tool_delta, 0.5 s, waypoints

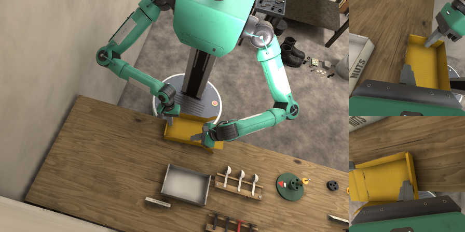R 94 1236 555, 16 93 -32, -96 23 17, 0. L 207 1195 459, -66 75 11, 17 0 98, 0. Base. Camera 2097, 8 90 43, 100 -9 0

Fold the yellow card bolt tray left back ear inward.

R490505538501500500501 L439466513500500500501 B500500501
